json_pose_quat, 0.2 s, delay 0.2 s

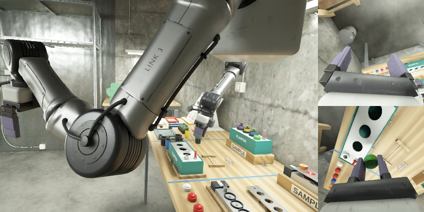R 187 -322 1045, 24 1 -97, -22 -97 -7, 33. L 495 294 1194, 8 -7 -99, 10 -99 7, 94. Base. Camera -4 612 1345, 40 -90 -18, -91 -41 4
{"right": {"position": [0.187, -0.322, 1.045], "rotation": [0.020, -0.986, 0.114, -0.119], "gripper": 0.033}, "left": {"position": [0.495, 0.294, 1.194], "rotation": [0.035, 0.997, 0.051, 0.040], "gripper": 0.094}, "base": [0.000, 0.000, 0.000]}

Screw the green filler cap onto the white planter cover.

{"right": {"position": [0.200, -0.227, 1.025], "rotation": [-0.009, -0.980, -0.127, -0.153], "gripper": 0.000}}
